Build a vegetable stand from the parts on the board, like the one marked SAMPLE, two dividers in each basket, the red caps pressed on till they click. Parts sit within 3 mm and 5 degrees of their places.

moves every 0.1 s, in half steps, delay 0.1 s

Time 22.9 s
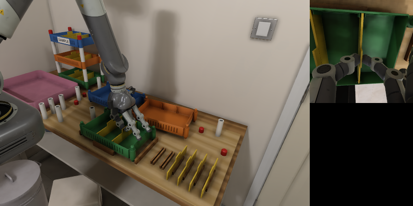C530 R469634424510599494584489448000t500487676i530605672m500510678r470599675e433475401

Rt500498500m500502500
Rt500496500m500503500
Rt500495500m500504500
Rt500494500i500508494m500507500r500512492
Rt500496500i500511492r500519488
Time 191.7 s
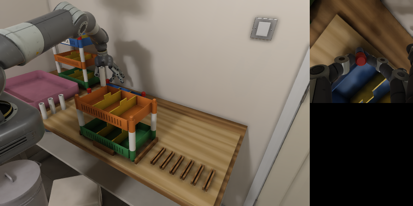C530 R425632547504599517599494512020t500476675i530599675m500520677r470595677e422530443

hold
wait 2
Rt500504499i500499500m500493498
Rt500501500m500497500
Rt500499500i500501500m500501500
Rt500498500i500501500m500502500
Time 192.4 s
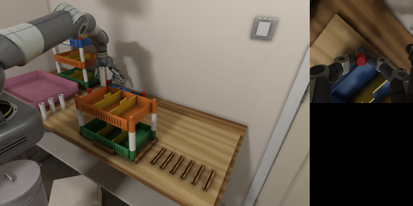C530 R425633547504598517599494512023t500475675i530599675m500521677r470595677e422530443

Rt500498500
Rm500501500
R502498499t500497500m500502500
R502490499t500498500i500510494m500504500r500512493
R502480499t500498500i500518489m500504500r500517491
R504460499i500519487m500504500r500523486
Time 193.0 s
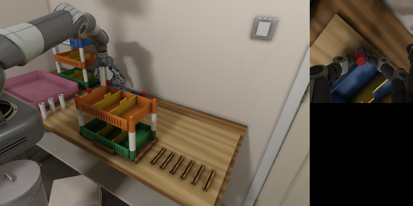C530 R425631547504598517599494512029t500472675i530604672m500524677r470601674e422529443

R512446499498500499500m500502501r500516489e506478490
R531464500494502493500t500499501i500508493r500510492
R542494501490502488500i500508493r500505496
R525514501493500491500i500509492r500505496
R506518500i500508493r500505496
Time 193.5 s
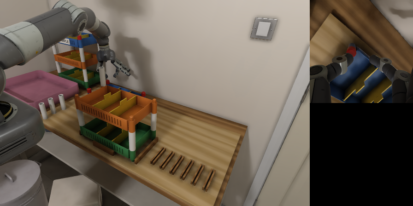C530 R432624547510599512599489512033t500471676i530619662m500527678r470621661e420531443

R502516499499500498500i500505496r500503497
R500516500i500504496
R500522500i500501499
R502526499t500499500
R504530501t500497501
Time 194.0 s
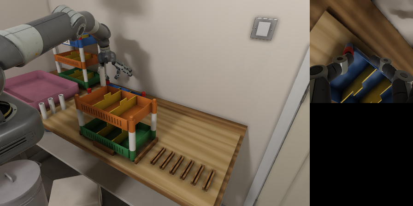C530 R431627547510599512599489512031t500473675i530625657m500527678r470624657e420533444

R504530501
R504530501t500495502
hold
Rt500494503
Rt500493503
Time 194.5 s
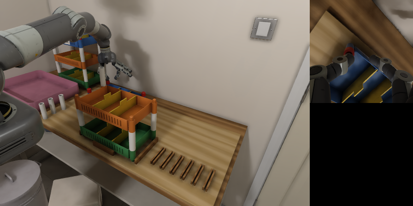C530 R431627547509599512599490512031t500473674i530625657m500527678r470624657e420533444

R504528501t500491504m500503500
R504514501t500490504
R502498499t500489504m500502500
R498472499
R493448496t500492502
R486440485t500501499
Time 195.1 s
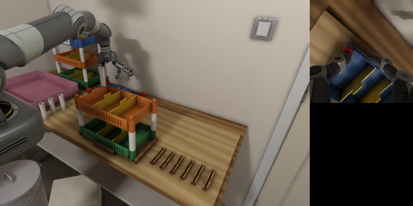C530 R432623547510599512599489512043t500463678i530625657m500529678r470624657e420528443

R477450475t500505498
R461466465496500501500
R447480452t500504499e506440478
R436492441496500501500e503438474
R430496434495500504500
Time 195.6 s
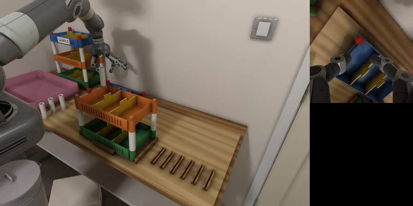C530 R421613537510599511599489512039t500467676i530625657m500529678r470624657e421509436

R426500433
R426500433494500502500
R425500432494500502500
R426498433495498504500
R426498433495500504500e488466480
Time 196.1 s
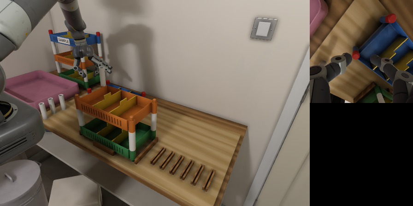C530 R400612518509599507599491513038t500468676i530625657m500529678r470624657e416495429

R426500433495500504500
R427502433495500504500
R427502433494500502500
R436510441494500502500
R447522452
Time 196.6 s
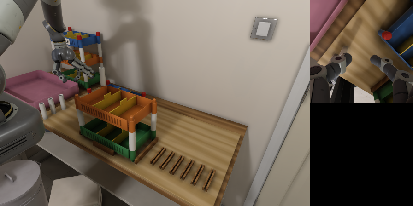C530 R380613500507600503599493513038t500468676i530625657m500529678r470624657e410487425

R461534463497500503500
R472540473e495516514
R483540484
R492534494
R498518499
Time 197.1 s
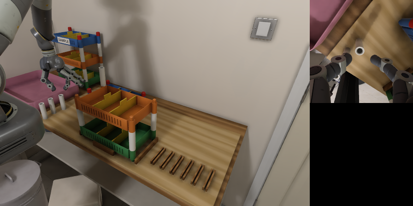C530 R371623492505600501599495513038t500468676i530625657m500529678r470624657e407490428

hold
hold
R500522500
R501542502498498501500t500502499m500498499
R501544502t500505498i500498502m500494498r500498502
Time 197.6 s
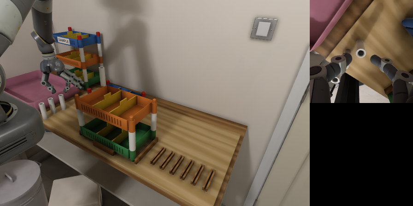C530 R371627492505600501599495513038t500468676i530625657m500529678r470624657e407493430

R502534501t500504500i500500499m500497500r500501500
R502522499t500502500i500499500m500497500r500499501
R502514499502500499500t500505499i500497502m500493498r500497503
R500506500t500501500i500503497m500498500r500500499
Ri500503497m500502501
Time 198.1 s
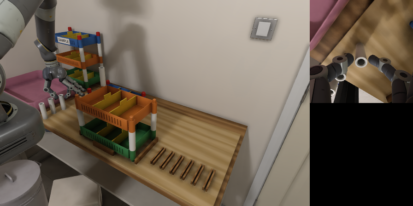C530 R371635492505600501599495514026t500473675i530618663m500522677r470622660e406496432

Ri500503497r500503497
Rt500503501i500506494m500498501
Rt500504500m500496500
Rt500504500
Rt500503499i500506495m500495498r500499501
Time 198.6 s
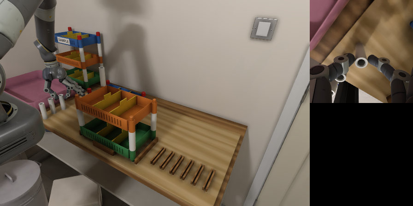C530 R371635492505600501599495514024t500475676i530618663m500522678r470625657e406496432

Rt500506498i500503498m500490497r500494505
Rt500509497i500497502m500485495r500493506
Ri500492506r500492506
Rt500509497i500492506r500492506
Ri500492506r500492506
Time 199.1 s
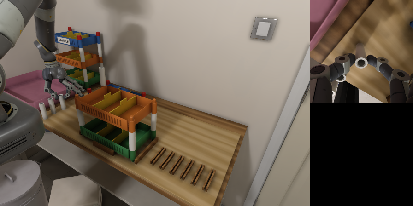C530 R371635492505600501599495514020t500476675i530617664m500520677r470618662e406496432

Ri500492505r500492505
Ri500492505r500492505
R500498500i500493504r500492505
R502484499i500493504r500492505
R501468498i500494503r500492505
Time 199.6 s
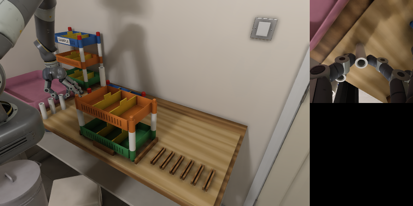C530 R371634492505600501599495514020t500477675i530604672m500520677r470605671e406495432

R508452490i500495502r500492504e513470478
R515442479i500496502e520460467
R528432467i500496502
R535426455
R543422447
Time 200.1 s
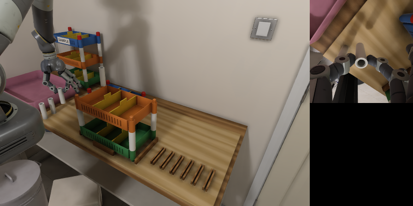C530 R376619487505600501599495514020t500477675i530597676m500520677r470596676e411482420

R546422442
R548422441
R548422441
R548422441e506448411
R548424441
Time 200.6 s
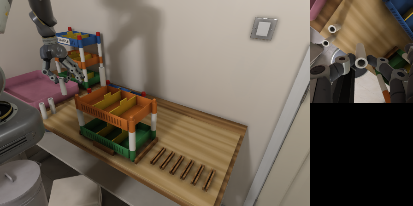C530 R387599472505600502599495514020t500477675i530596676m500520677r470596676e413467401

R549424443
R548424441
R549426439
R554434433
R557448430
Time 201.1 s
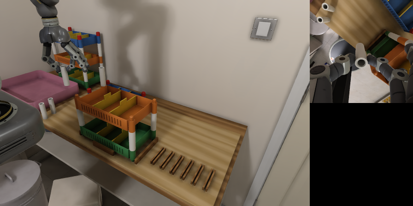C530 R401578456505600502599494514020t500477675i530596676m500520677r470596676e405454372

R559458428
R553470436
R545482446
R536496459
R527508470
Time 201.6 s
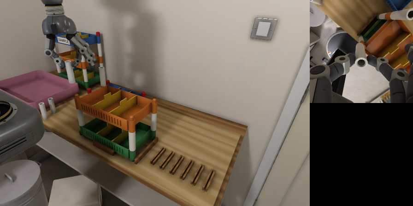C530 R416568436505600502599495514020t500477675i530596676m500520677r470596676e383452353

R516520483
R505528495
R500520500
hold
hold
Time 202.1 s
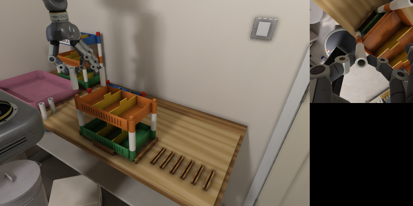C530 R419573433505600501599495514020t500477675i530596676m500520677r470596676e385452354

hold
R500516500
R500532500
R500528500501502502500
R500518500
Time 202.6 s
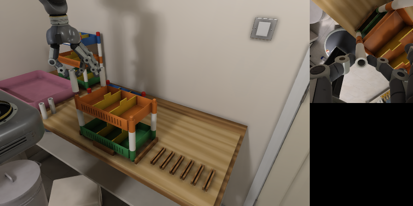C530 R419577433505600501599495514020t500477675i530596676m500520677r470596676e388451356

R500516500
R500516500
R500516500
R500514500
R500512500
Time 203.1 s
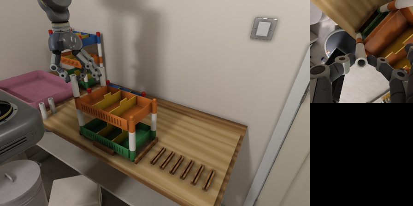C530 R419582433504600501599496513020t500477675i530596676m500520677r470596676e392452359

R500510500
hold
hold
hold
Rt500505498m500494498
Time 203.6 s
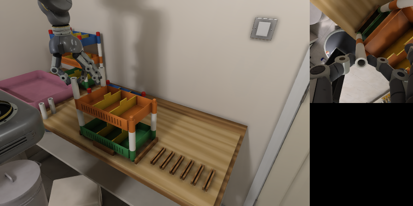C530 R419583433504600501599496513020t500477675i530596676m500520677r470596676e393452359

Rt500501500m500499500
R500498500t500498500m500501500
Rt500497500m500502500
Rt500497500m500502500
hold
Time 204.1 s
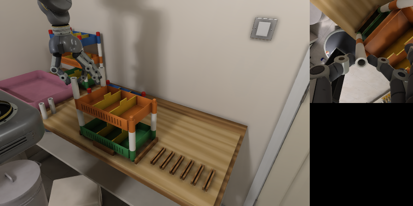C530 R419583433504600501599495513025t500474676i530596676m500522678r470596676e393452359

Ri500508496m500502500r500508496
Rt500499500i500517490m500503500r500517491
R500492500t500495500i500522486m500506500r500517490
R500478500r500516489
R496460501i500513490r500512490
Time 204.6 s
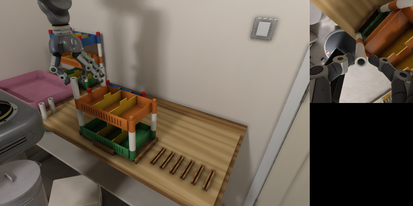C530 R419582433504600501599495513033t500471676i530614666m500527678r470612667e391451358

R493440504r500510492
R482436509i500505496
R466444518i500503498
R448464529r500501499
R430490540
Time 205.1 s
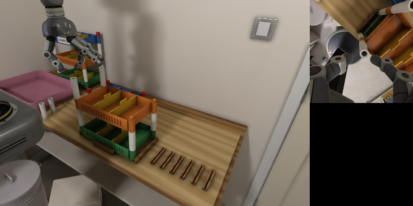C530 R413567436505600502599495513038t500468676i530625657m500529678r470624658e382452352

R421514545
R421534545500498500500
R426550541i500501499
R433562537
R439570534e582520587
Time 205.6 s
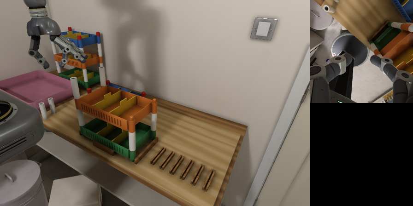C530 R392574448505600500599495514038t500468676i530623658m500529678r470624657e398453367

R441576533i500502498
R443576533
R442578531
R442578531
R444576530
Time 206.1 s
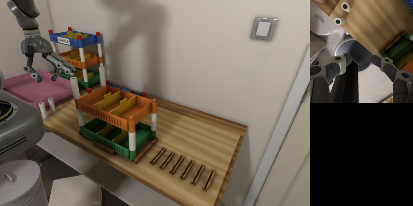C530 R375595457505600500599495514038t500468676i530623659m500529678r470624657e410463395

R445576532502500499500
R444576530e480556584
R448572529
R457566524
R467554517
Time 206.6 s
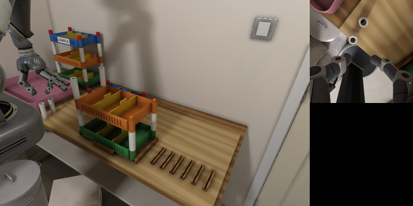C530 R360616466505600500599495514038t500468676i530623659m500529678r470624657e404478417

R480542512
R493526506
hold
hold
hold
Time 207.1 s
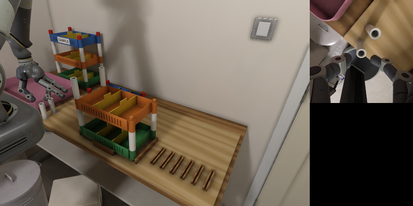C530 R356624468505600501599495514038t500468676i530623659m500529678r470624657e401482422

hold
R501522498
R501542498i500502498
R500544500t500503499i500501499m500495499r500499501
R502534501t500503500i500502498m500497500r500501500
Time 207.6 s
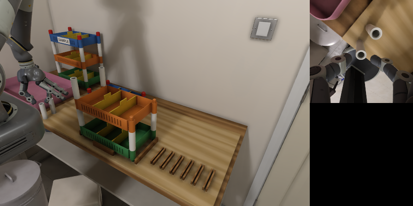C530 R356630468505600501599495514038t500468676i530622659m500529678r470624657e400486425

R502522499500500500500t500502500i500502498m500497500r500500501
R501512498t500505499i500500499m500493498r500496504
Rt500501500i500503497m500498500r500499500
R500502500t500504499i500502498m500494498r500498502
R500500500t500500501i500503497m500503501r500503498
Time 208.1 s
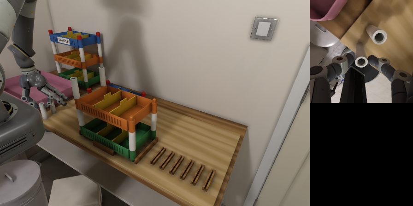C530 R356635467505600501599495514027t500472675i530619662m500523677r470622659e399488427

Rt500503501i500505495m500498501
Rt500503501
Rt500504500
Ri500506495m500497499r500501499
Rt500506498i500503497m500492497r500499501
Rt500509497i500498502m500486495r500494505
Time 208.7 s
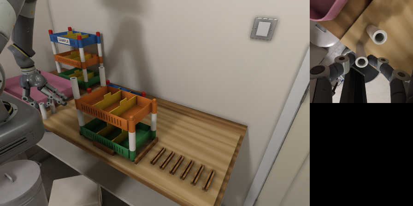C530 R356635468505600501599495514022t500476676i530621661m500521678r470623659e399488427

Ri500492506r500491507
Rt500509497m500487496r500491507
Ri500492506r500492506
Ri500492505r500492505
Ri500492505r500493505
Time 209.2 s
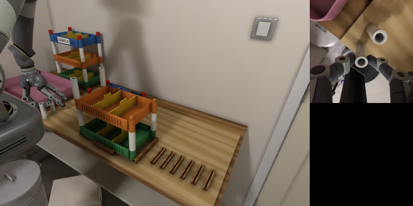C530 R356635468505600501599495514020t500477675i530612667m500519677r470612668e399488427

R500492500i500492505m500487495r500494504
R500478500i500492505r500495503e512490490
R509458495i500493504r500499500
R522442488r500499500
R534430480r500498501
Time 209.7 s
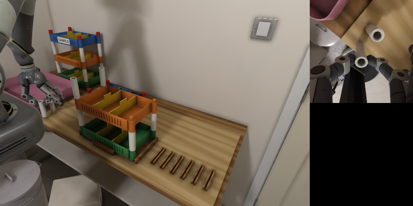C530 R358628467505600501599495514019t500477675i530600674m500519677r470604672e402482422

R548420470i500498501r500495502
R555416468
R559416467i500498501r500496502e535442416
R559416465r500495502e529446411
R559414465e515448403
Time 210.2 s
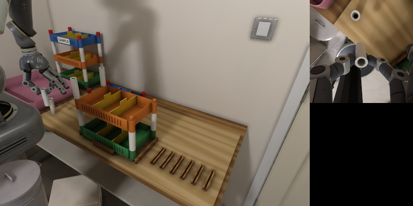C530 R372605459505600502599495514019t500477675i530598675m500519677r470599675e411465399

R559414465e496452397
R557414467e479456394
R557418467
R555420468
R555424468
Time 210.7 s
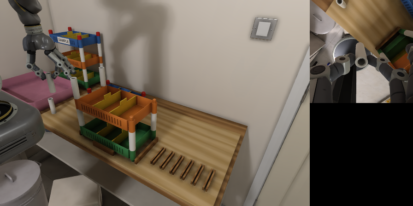C530 R388582449505600502599495514019t500477675i530597676m500519677r470595676e401453368

R555426468
R557426467e415498434
R563424464
R568424460
R573432457
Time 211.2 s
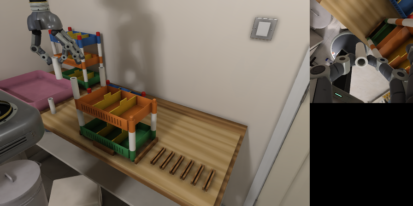C530 R404561439505600502599495514019t500477675i530597676m500519677r470595676e377453349

R579446455
R589470453
R594494449
R595512447
R593520445
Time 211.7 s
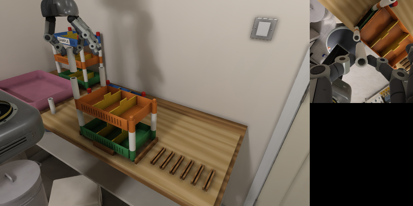C530 R427553426505600501599495514019t500477675i530597676m500519677r470595676e374453346

R591524446
R591524448
R593526445
R593526445
R591524448
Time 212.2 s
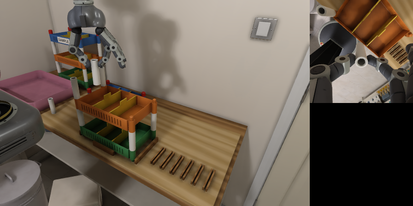C530 R453559411504600501599495514019t500477675i530597676m500519677r470595676e383452350

R589524448
R584524452
R577522456
R565524463
R546528473
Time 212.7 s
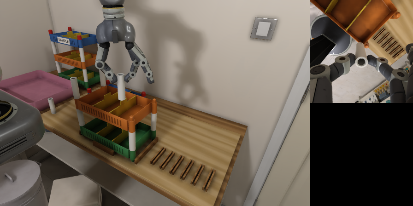C530 R476566397504600501599496514019t500477675i530597676m500519677r470595676e397451355

R525530487
R507528496
R500516500
hold
R500500500
